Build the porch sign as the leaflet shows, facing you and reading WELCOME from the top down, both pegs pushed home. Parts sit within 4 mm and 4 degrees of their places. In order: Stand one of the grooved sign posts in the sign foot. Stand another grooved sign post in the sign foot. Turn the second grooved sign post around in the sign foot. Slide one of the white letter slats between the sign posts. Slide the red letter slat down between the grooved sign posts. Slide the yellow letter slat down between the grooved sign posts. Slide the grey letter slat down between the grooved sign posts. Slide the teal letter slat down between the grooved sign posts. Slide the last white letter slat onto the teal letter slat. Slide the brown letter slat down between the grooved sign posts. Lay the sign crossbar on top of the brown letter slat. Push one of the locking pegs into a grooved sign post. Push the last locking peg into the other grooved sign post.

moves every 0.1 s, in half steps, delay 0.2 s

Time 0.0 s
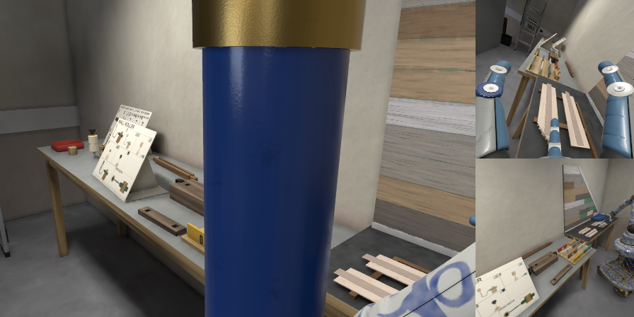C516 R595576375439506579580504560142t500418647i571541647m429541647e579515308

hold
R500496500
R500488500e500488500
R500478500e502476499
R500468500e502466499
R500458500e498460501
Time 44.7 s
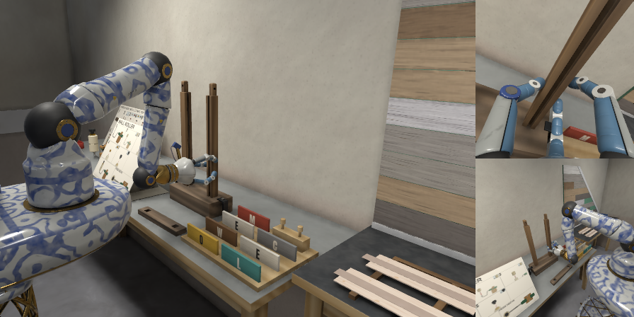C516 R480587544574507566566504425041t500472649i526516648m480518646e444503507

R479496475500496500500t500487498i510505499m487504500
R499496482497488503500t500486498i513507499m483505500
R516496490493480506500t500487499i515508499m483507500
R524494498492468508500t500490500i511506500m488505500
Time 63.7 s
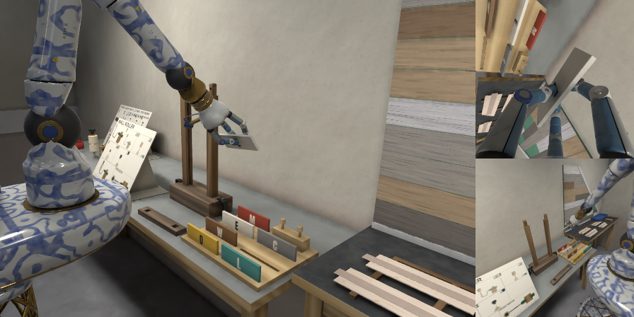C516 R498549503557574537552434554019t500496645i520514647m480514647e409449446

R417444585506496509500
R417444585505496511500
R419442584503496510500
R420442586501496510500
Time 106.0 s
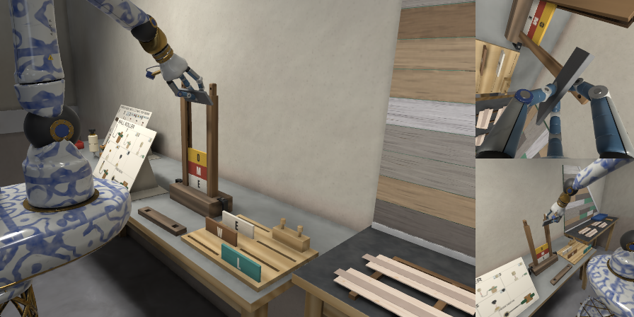C516 R464520539547577542557437552019t500494646i520513647m480513647e399449442

R478466564497500497500
R497482542
R504494522499500498500
R503498510
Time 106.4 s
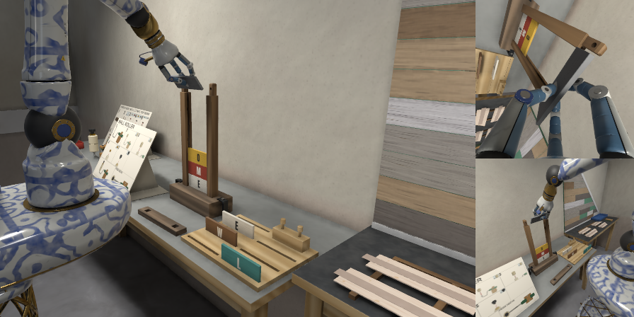C516 R459512552549578539557437553019t500494646i520513647m480513647e405449450

hold
R500498500
hold
hold
hold
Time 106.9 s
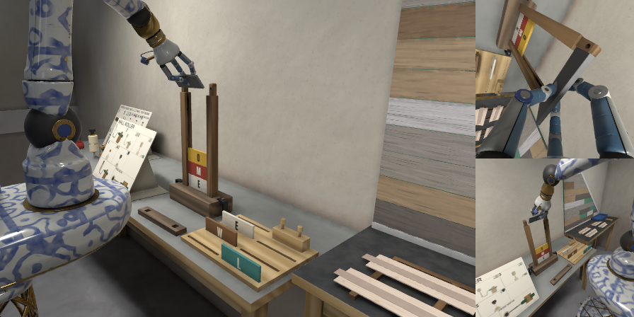C516 R459512553549578539557437553019t500494646i520513647m480513647e406450452

R513504509496500501500
R522508519493500504500
R527512524493502504500
R524512518495502503500
R515510510497500503500
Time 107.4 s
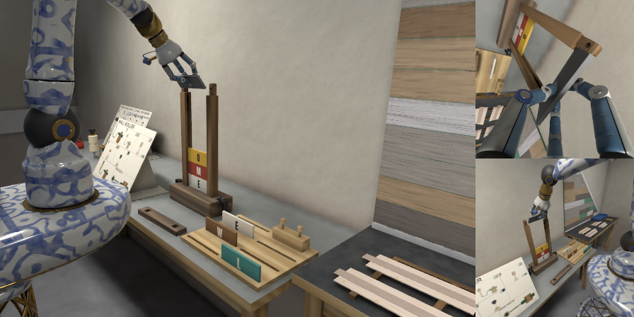C516 R461513555548579537557439555019t500494646i520513647m480513647e409450455

R512508505499500502500
R507508502497500505500
R503508503496500507500
R499506504494500508500
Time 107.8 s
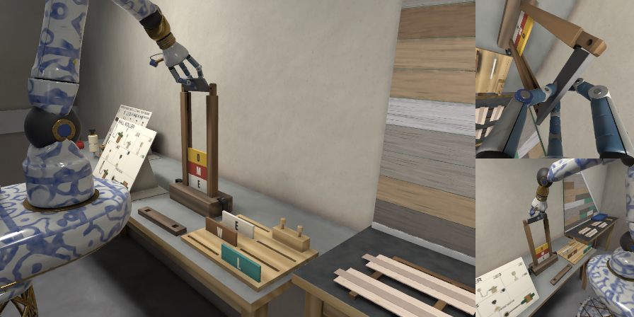C516 R465515558546582534560443556019t500494646i520513647m480513647e413452460

R500502506494500508500
R501500504497500511500
R504502501496500516500
R509500502489502522500
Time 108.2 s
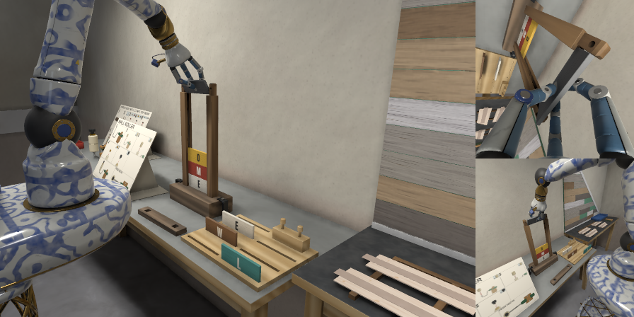C516 R465516559541586531563449559019t500494646i520513647m480513647e416453462

R512498505480502526500
R515500508475500530500
R512502507476500527500
R507502504486500516500
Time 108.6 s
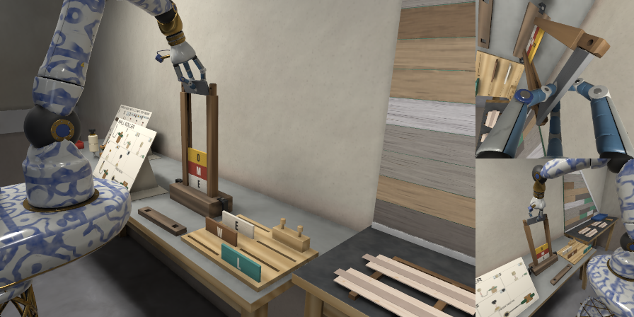C516 R466517559527594521570466562019t500494647i520513647m480513647e424458471

hold
hold
R499500498500500500500
R500500500
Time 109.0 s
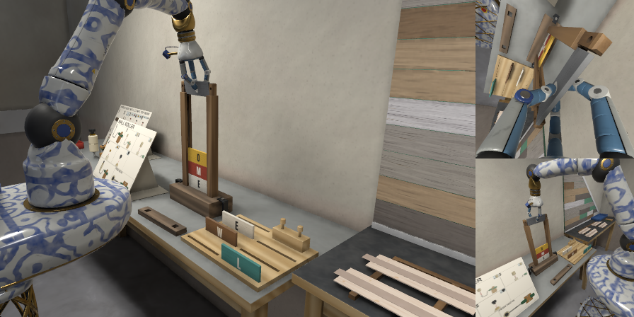C516 R467517560517598513573479565019t500494647i520512647m480513647e428461476

hold
hold
R502510501495500505500
R505522503490500511500
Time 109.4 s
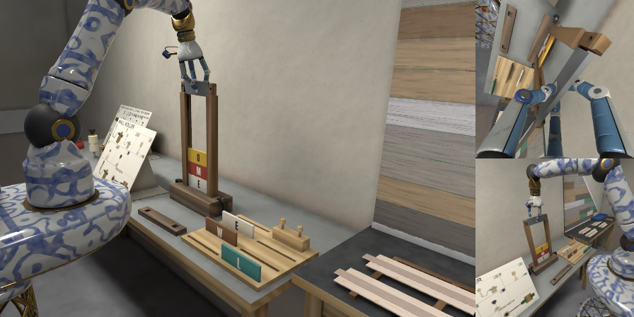C516 R467517560517598513573479565019t500494647i520512647m480513647e428461476

R508538506486500516500
R508548506484500517500
R505566505487500512500
R503582503493500506500
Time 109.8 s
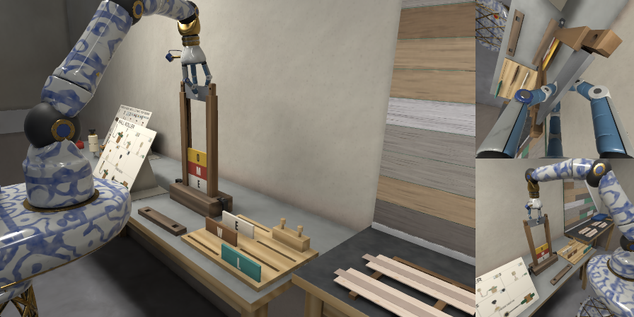C516 R468522560508600505574490566019t500494647i520513647m480513647e432465480

R500596500
R501606498502500499500
R499610498
R499608498
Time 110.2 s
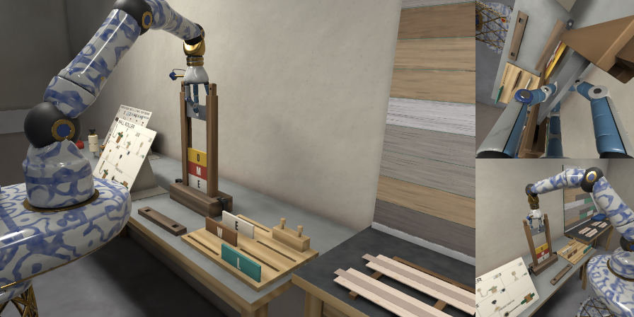C516 R468544561504600501575496566019t500494647i520513647m480513647e437471485

R498594501502500499500
R500574500
R499552498
R499532498
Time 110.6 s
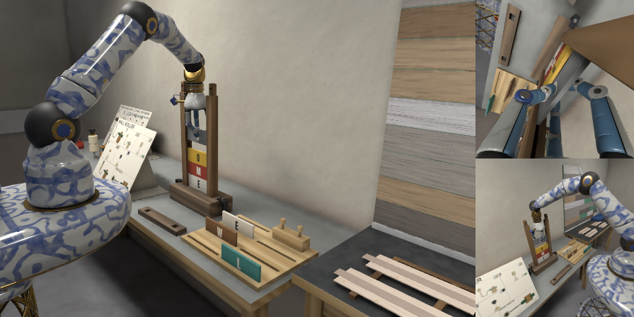C516 R468564561504600501575496566019t500494647i520512647m480513647e439474488

R499516498
hold
hold
R502502501t500511494i500499500m500499500
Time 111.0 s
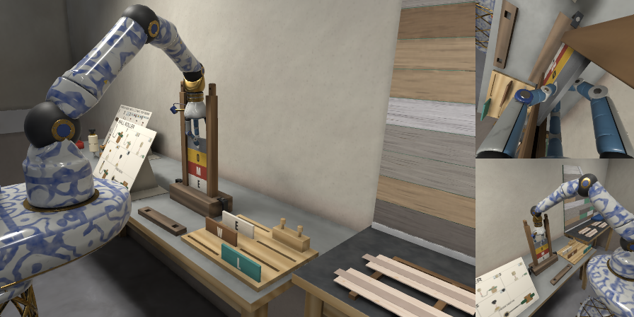C516 R468568561505600502575495567019t500494647i520513647m480513647e440475488

Rt500504498
R502502501t500499500i500499500m500499500
R502496501t500498501i501499500m499499500
R502480501t500498500i502499500m498499500
R502464501t500498500i503500500m497500500
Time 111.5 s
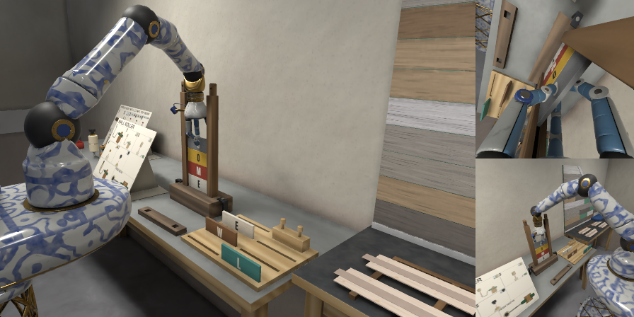C516 R468568561505600502575495567021t500494646i520515647m480515647e440475489

R499456498t500493499i506502499m495502499
R494460493t500483499i507503500m493503500
R478472481i505502500m495502500
R465484470t500491500i502500500m498500500
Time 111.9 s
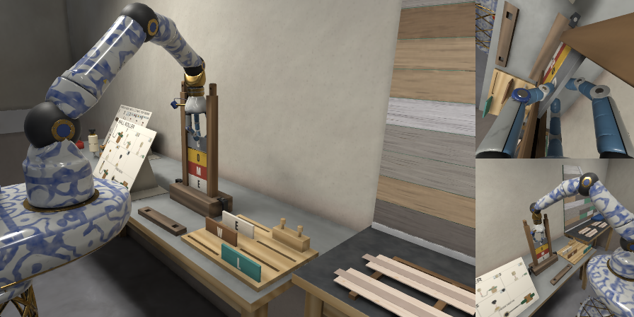C516 R468561561505600502575495566030t500487647i524515647m476515647e438473487

R459492463502500499500i499499500m501498500
R462496460504500499500i497498500m503498500
R481492451511500495500i496498500m504497500
R505486441522498488500i496498500m504498500
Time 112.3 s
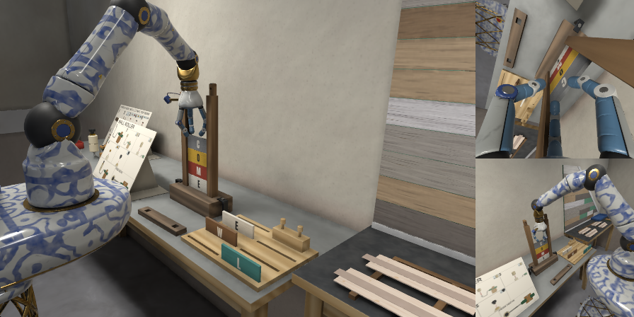C516 R461558554505600503575494566042t500475646i527516647m474515647e433465480

R530480426532496481500i496498500
R546480417538496473500
R557482412539498469500
R563486412536500465500
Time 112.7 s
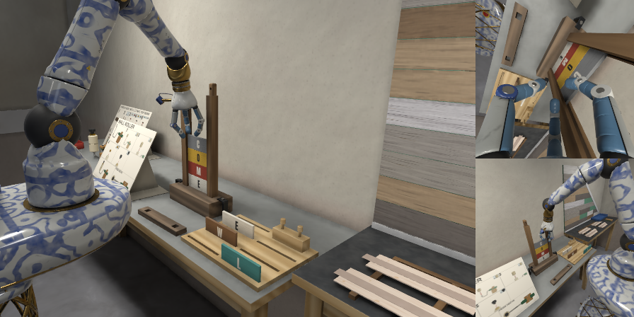C516 R464555542515596522572474565036t500475646i523513647m478513647e423454461

R567492418528504466500
R566500422520506466500
R568508424512506468500
R572520414505508472500
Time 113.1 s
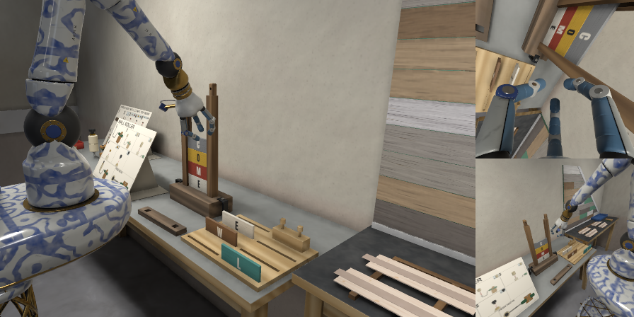C516 R478553525537582543562443554034t500475646i521513647m478513647e413450450

R574534405494510477500
R569548403486512485500
R559560403478512496500
R549568404475512507500e556516510
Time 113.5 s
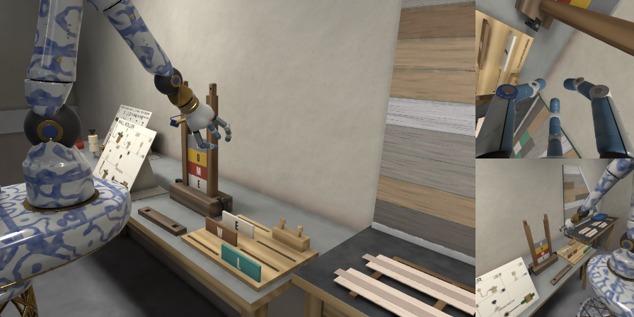C516 R493558507554573542553432551034t500475646i521513647m478513647e418451450

R538572405473508516500
R532574404475506521500
R525576402476504527500
R519578402478502533500
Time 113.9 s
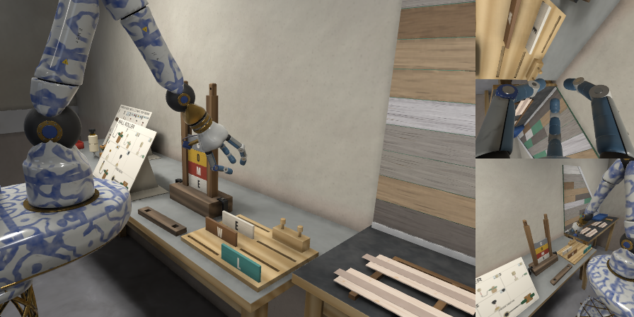C516 R502570490553580527559442557034t500475646i521513647m478513647e427454450

R515578401481502536500
R511578404483500538500
R508578409487498537500
R507574417490498534500
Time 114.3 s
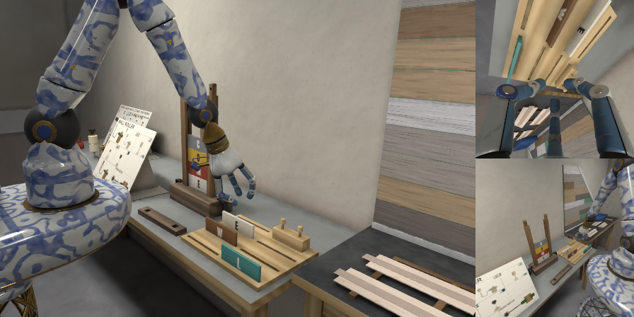C516 R506589466531594512571469563034t500475646i521513647m478513647e447462445

R504564437493498527500
R500548463496498516500
R499530482498500509500
R500514492
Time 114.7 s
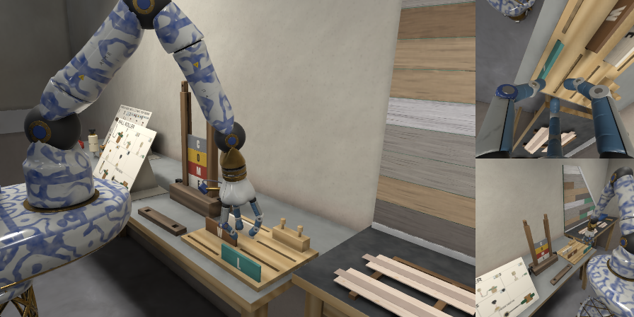C516 R506604451509599506574489566034t500475646i521513647m478513647e460473438

hold
hold
hold
hold
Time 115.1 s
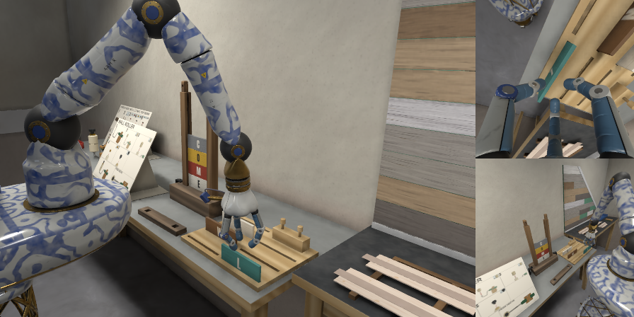C516 R506607449506600506574491566034t500475646i521513647m478513647e462474437

R501518502
R501540502
R500550500499500502500
R498548499
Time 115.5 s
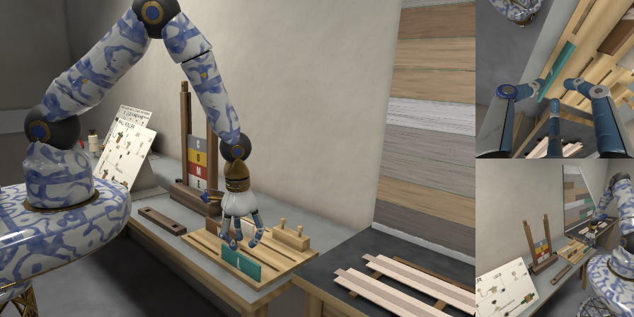C516 R506608449506600506574491566034t500475646i521513647m478513647e463475438

R496540499
R496530499
R498516499
hold
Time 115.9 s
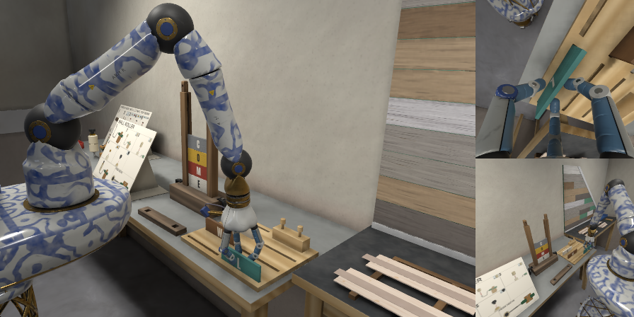C516 R506618449505600505574493566034t500475646i521513647m478513647e469482439

hold
hold
R500500500t500508500i498499500m502498500
Rt500512501
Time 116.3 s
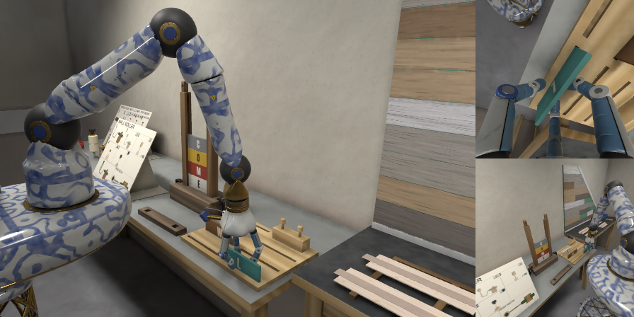C516 R505620449505600505574493566034t500475646i521513647m478513647e470483439

Rt500512500
Rt500515497
Rt500512497
Rt500510496
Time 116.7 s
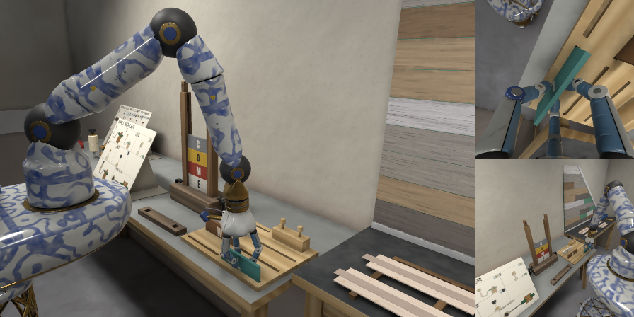C516 R506620449505600505574493566023t500487647i520512647m480511647e470483439

Rt500513494i500498500m501498499
Rt500516491i500495499m501496498
Rt500516490i501493498m501493497
Rt500515490i500489497m502489496
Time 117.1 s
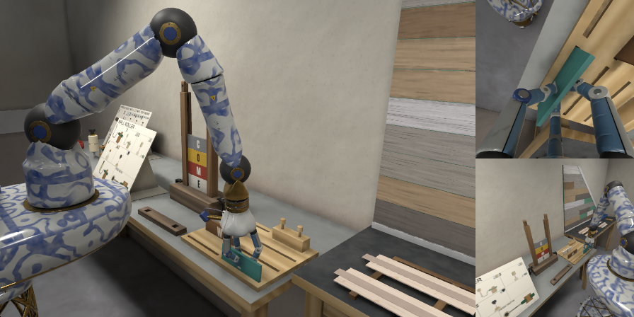C516 R505620449505600505574493566020t500494645i520514647m480514647e470483439

Ri500486496m502486496
Ri498484496m503484497
R500496500
R500482500
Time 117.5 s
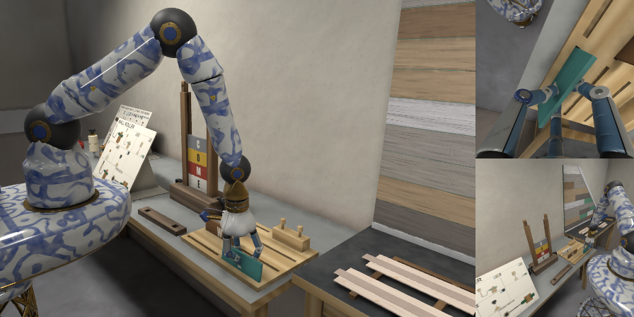C516 R505620449505600505574493566020t500496644i520515647m480515646e470483439

R501462502
R499442511503500495500
R499426525503500489500
R498410546505500480500
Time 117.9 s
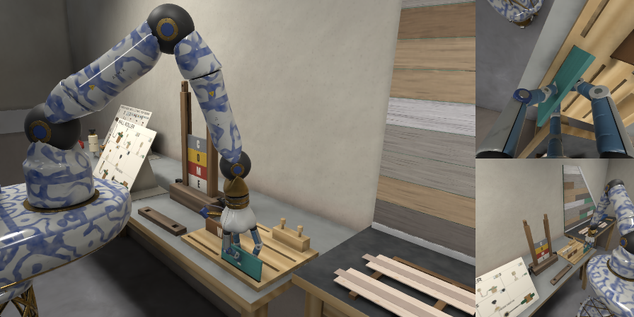C516 R506615449506600505574492566019t500495645i520513646m480513647e465478438

R499400566507500473500
R496398576510502468500
R493398581512502468500
R489400584513500470500
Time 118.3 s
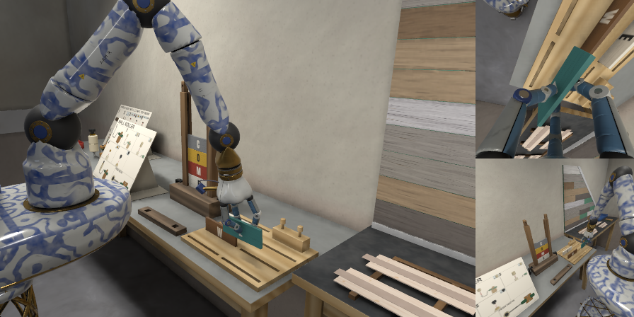C516 R506596460522597510572477565019t500495645i520513646m480513647e449464443

R488404584513498472500
R486406587516498475500
R482408588517498477500
R476410587520496480500
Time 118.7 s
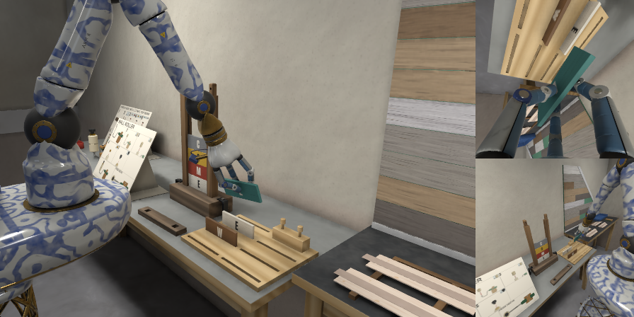C516 R504575478543589518565456562019t500495645i520513646m480513647e429454448

R468412589521494484500
R461414587520494488500
R450416592519494493500
R442420592518494499500e446492475
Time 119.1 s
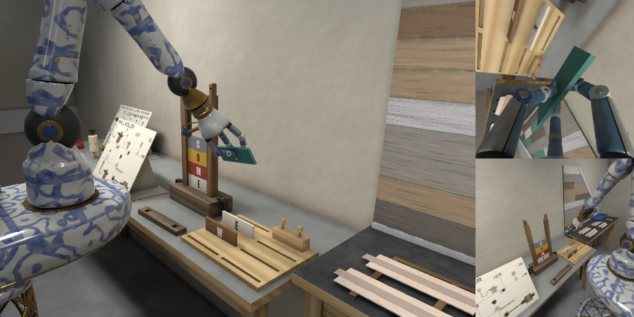C516 R499555496553579531557440556019t500495645i520513646m480513647e412450447

R435424588518494504500
R426426593515494508500
R422428585511496510500
R421434582507496511500
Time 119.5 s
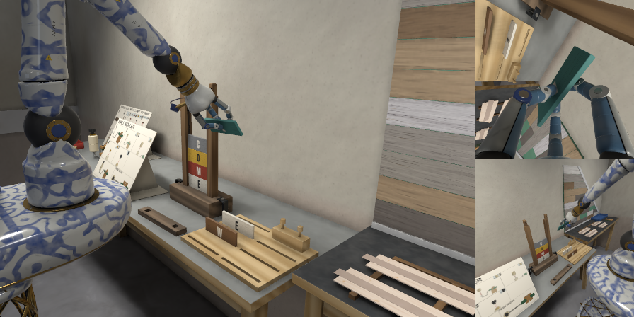C516 R486539514552574543554433551019t500495645i520513646m480513647e402449441

R421436583503496510500
R424436587498498507500
R429438590495500503500
R441442588492500500500
